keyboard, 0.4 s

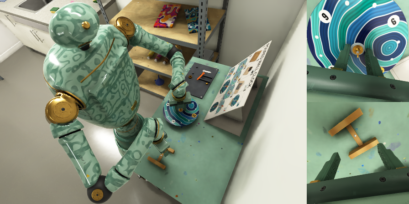R -113 804 291, -2 100 0, -61 -1 79, 80. L 2 845 515, 0 100 0, 100 0 5, 32. Base. Camera 903, -15 82 56, 98 18 0

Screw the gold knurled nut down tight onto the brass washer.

L> r3
